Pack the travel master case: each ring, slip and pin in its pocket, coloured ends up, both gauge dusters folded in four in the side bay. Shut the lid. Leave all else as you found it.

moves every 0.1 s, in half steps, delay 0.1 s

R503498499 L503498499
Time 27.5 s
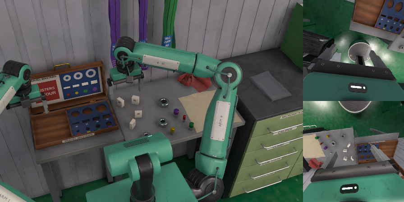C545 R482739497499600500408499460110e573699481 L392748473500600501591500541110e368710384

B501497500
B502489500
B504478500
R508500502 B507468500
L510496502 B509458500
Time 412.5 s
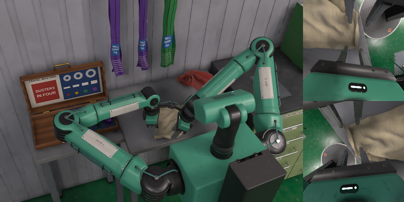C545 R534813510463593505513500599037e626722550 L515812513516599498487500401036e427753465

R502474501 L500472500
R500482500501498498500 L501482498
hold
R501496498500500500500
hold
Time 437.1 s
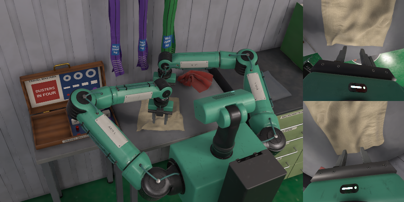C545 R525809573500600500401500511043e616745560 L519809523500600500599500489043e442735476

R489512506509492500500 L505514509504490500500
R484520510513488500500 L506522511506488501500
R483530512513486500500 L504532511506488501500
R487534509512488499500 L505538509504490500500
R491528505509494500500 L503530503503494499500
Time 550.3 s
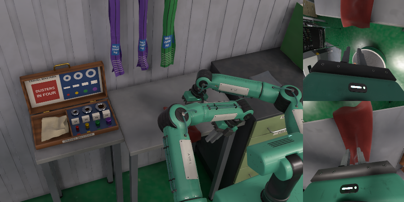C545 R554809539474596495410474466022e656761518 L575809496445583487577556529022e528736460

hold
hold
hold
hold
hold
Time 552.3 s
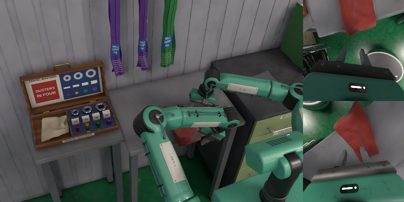C545 R561804536472596497404472508043e666757517 L560806493453587514588548494042e506730450

R520500472501524512500 L473502492506528505500
R518502471500522513505 L475506493506526507505
R520502472500522513500 L475506493506526507500
R520502472500524513503 L477506494508528506503
R521500470500524513500 L477506494508528506500
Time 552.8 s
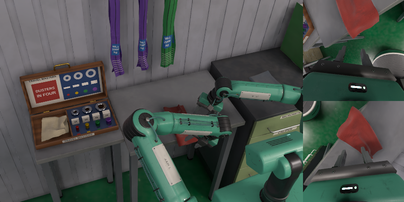C545 R566805529461592505412461528051e679759515 L553807491455584531581553474050e498728444

R521500470500522513503e543498489 L477508494507526508503
R520502472502522514500e543502489 L477508494507526508500
R520502472502524514503e538504489 L477506494506526507503
R520502472500524513500 L477506494506526507500
R520500472500524513500 L477506494508528506503e471498473
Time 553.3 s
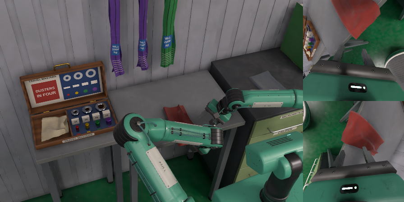C545 R572806522451586516427450546057e690759512 L547809490459578547569560459056e490728438

R518502471502522514500 L479506493508528506500
R513506471504522515504 L479506493508526506500
R505512471507520514500 L486510498510526507500
R497516472511520514500 L493514501512524508503
R493518472514518513500 L500516504514522509500
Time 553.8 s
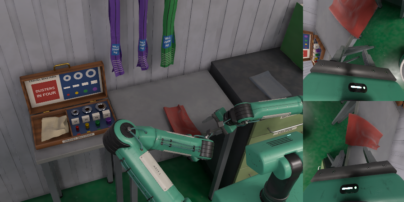C545 R575808515445578530445439557061e697762510 L542812489468571562553568449062e482728432

R491518472514516513503 L507518508515522509500
R488518473514516513500 L509518509515522509500
R488518473516518514500 L511518510516522508500
R488518473516518514500 L511518510516522508500
R488520473516516514500 L510518507516522508503
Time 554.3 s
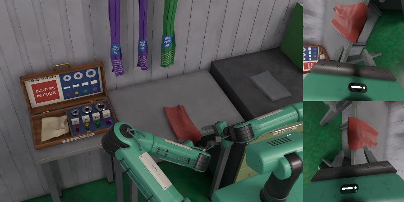C545 R573813508442565550463425555064e692769513 L544817492477559577536579450062e480734433

R488524479517516515500 L512516508515522509500e499522511
R488524483516514512500e453538511 L512516508514520509500e499520511
R493516490510508507500e463492509 L507510503509514504500e502514505
R497504497e475448506 Le498506499
Re479424503
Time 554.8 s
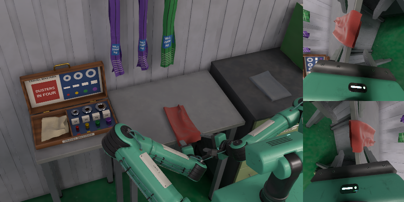C545 R570819504442552563477416549064e680777516 L546821494487549586523586455065e480739436

R501498498500500500500e479420502 L501498498
R503500499e473422496
Re474422495
Re467418491
R501498498e464422488
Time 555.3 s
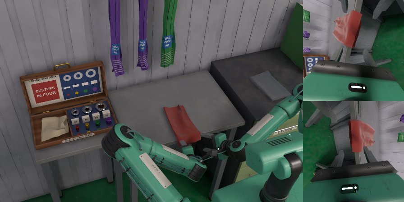C545 R570819504442552563478416549064e674756516 L546821494487549586523586455065e480739436

R502498501501502498500e461422484
Re456422480
Re454422476
R501498498e453424474
R503498499e451428468
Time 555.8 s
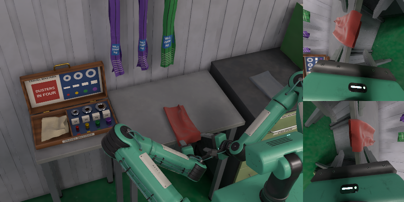C545 R570819504442552563478415549064e663735511 L546821494487549586523586455065e480739436

Re447430462
Re444432459
R500504500502504501500e433454464 L503500499504504502500e494514499
R494520499509508504500e394476466 L505508503509510504500e480538500
R488526501514510504500e374488464 L507512503509514504500e473552496
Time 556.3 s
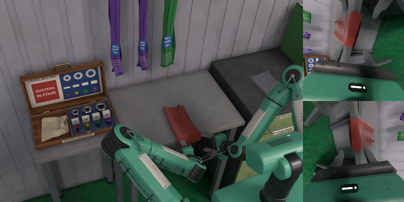C545 R570820504443550565479415548064e648718501 L547821494489547588521587456065e479740436

R487518499512508503500e408502475 L505510503507512503500e477544494
R495508497e460510492 L504502502505508503500e485528493
R503504497502502501500 L506500501
hold
hold
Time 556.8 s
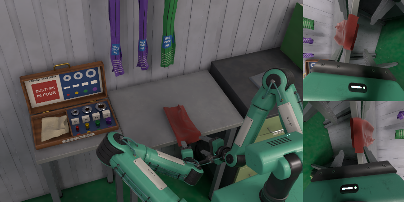C545 R568824504445545571483411543064e629717496 L548823495494542590516590459065e475749435

hold
hold
hold
L503498499
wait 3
R499498502500500500503 L502498501
R497498503500500500504 L500498504500500500503
R493500506 L498500508e489508495
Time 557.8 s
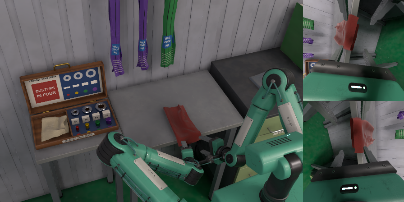C545 R568824504445545571483411543064e629717496 L548823495494542590516590459065e475749435

R492500507497500501506 L495500511498502499503e482516487
R489500510 L494502513499504497500
R489500510497498501505 L495500515
R489502510498498499500 L495502515499504497500
R490500513498498499500 L495500515499504497504
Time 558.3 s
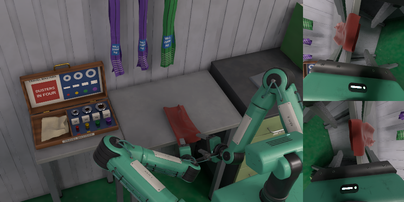C545 R565824507444546569483412545072e630718497 L546824499497543590516589458070e472751433

R488500512496498500500 L495500515
R489500510496498500503 L495500515498504499500
R484504506497496501500e557554548 L495502515
R487502509e607602583 L493500515499502497500
R497500521e594588563 L496500518
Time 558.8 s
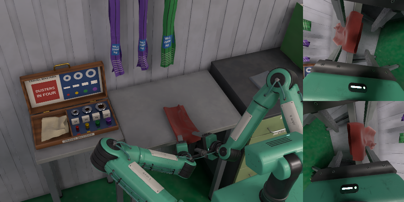C545 R560825509443548567482413547075e636722501 L544825503500544590516588456074e470751430

R497496521e550546530 L496496518
R491496514e525526514 L493496515
R491498514e519522511 L493498515
R493498515e517520510 L493498515
R495496515499500502493e518518508 L495494515500500500494
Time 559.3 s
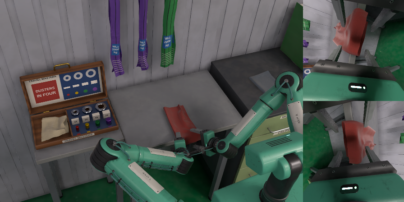C545 R559825515443548567482413547075e650735510 L542825508501545590517588456074e470751430

R498490510e519514507 L496490509
R498484504500500500490e518510504 L498486504500500500491
R499482497e518506504 L500482500
R501482494500500500491e518508504 L502480496502500501490
R503482493e517512506 L503480495
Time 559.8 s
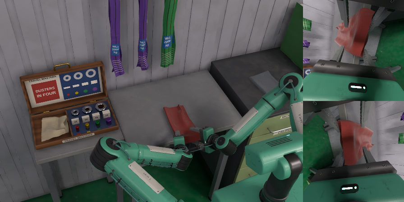C545 R558822517443548567482413547050e655738512 L541822510501545589517588456050e470749429

R503482495500500500496e517514506 L503484495500500500496
R502488496e515514505 L503488495
R502492496e512514503 L502492496
Re507512503
hold
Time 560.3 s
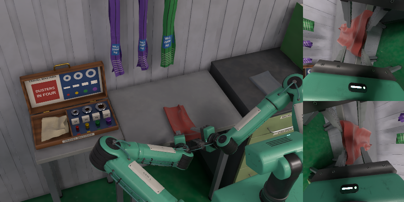C545 R559819516443548567482414547045e659741513 L542819510501544590517588456045e470746428

L501498498
hold
R501498498502500501497 L501498498500500500497
hold
R500500496500500500492 L502500496500500500492
R501502494 L502502496
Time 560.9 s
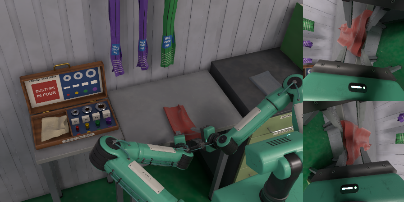C545 R559819516443548567482413546042e659742513 L542818510501545590517588456042e470746428

R503504495500500500490 L503506495500500500491
R503506495 L503506495
R503506493500500500490 L503506495500500500490
R503506493 L503508493
R503506493500500500492 L503506493500500500492
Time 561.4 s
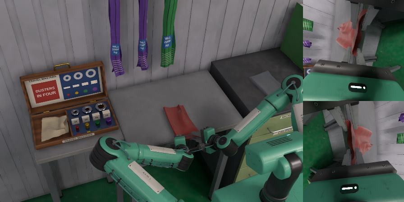C545 R559820515443548567482413547015e659743514 L542820509501545590517588456016e469747428

R503506495 L503506493e503500503
R503508493 L503504495502502501494
R503508495 L503502495502502501494
R503508495 L502504496500500500495
R502508496 L501504498498500499495
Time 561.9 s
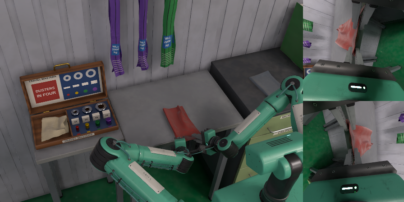C545 R559821514443547567483413546007e658744514 L543822507501544590516589457009e470748429

L501502498497500501495
hold
hold
hold
L499508497498500499490
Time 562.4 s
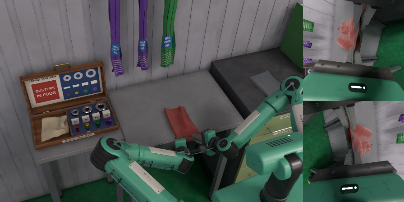C545 R559821513443547568483413546007e658745514 L543821507501543590516589457003e470748429

hold
hold
R502504501 L501506498
R502500501 L501504498
R500498500
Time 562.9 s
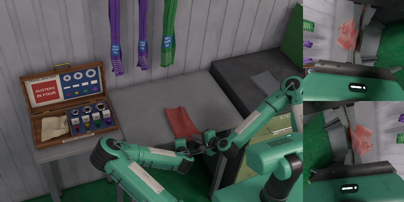C545 R559821513443547567483413546006e658745514 L543821507501543590516589458003e469748429

R501498498 L499502497
R501498498
hold
R502498501500500500495
hold
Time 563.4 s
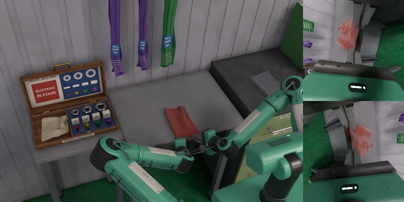C545 R559821513443548567482413547005e659744514 L543821507501543590516589457002e469748428

hold
hold
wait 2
R501496498496500498500e499490497 L501498498496498498500
R500488500e503482495 L500492500492498498500
R498474504493500497500e509472491 L497482501488500497500
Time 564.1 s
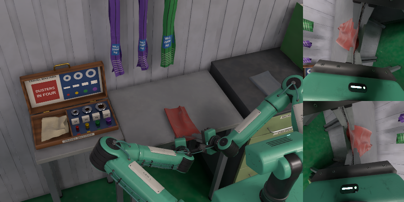C545 R559820514443548567482414547003e659743514 L543820507501545589517588456002e470747428

R499460506489502495500e517460486 L497468503486500496500
R499454506486502496500e522450481 L496458505483500494500
R499454506483500494500e522450477 L497454505481500493500
R499454506482500492500 L497452505481500493500
R499454506482500492500 L497454505481500493500
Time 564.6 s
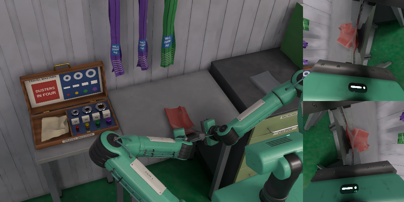C545 R559809515446558560478421557003e663732509 L542811509504557582521580443002e471734423

R498454504483502494500 L497454503481498493500e515448476
R499456502483502494500 L497454503481498493500e508460477
R502458501481500493500 L498456499481500493500e510462478
R503458499481500493500 L501458498481500493500e509470480
R504458495481500493500 L502458496481500493500e501484483
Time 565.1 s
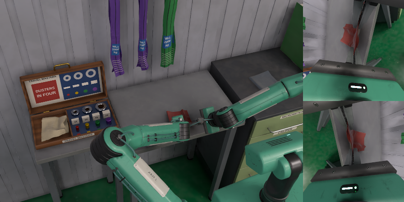C545 R558798516450571549474433570003e668720503 L541799510508570571526567431002e475720416

R503458495482500492500 L503458495481500493500e500486485
R503458495482500492500 L501458494481500493500
R503460495483500494500 L502458492481500493500
R503460495483502494500 L503458493479500493500
R503460495481502493500 L503460493479500493500
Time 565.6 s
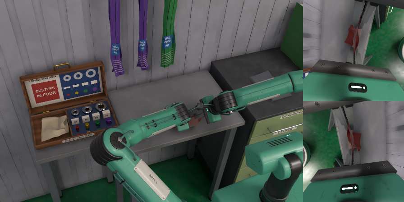C545 R559787515454581537470447580003e672714498 L542788509512581558530552420002e475716412

R503460493481500493500 L503460493481500493500
R504460491481500493500e500500500 L504460491481500493500e503500503
R505462489482500492500 L505460489481500493500e505498504
R504462486482500492500 L505460489482500492500e504500506
R504464486483500494500 L506462487482500492500e503502508
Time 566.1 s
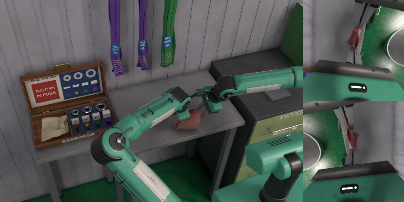C545 R560776513461589522467464588003e673713498 L543777507518589542532535412002e476715412

R506466487483500494500 L507464485481500493500
R507466485481500493500 L508466484481500493500
R508468484481500493500 L508466484481500493500
R506468483481500493500 L506466483481500493500
R508466484482500492500 L508466484481500493500
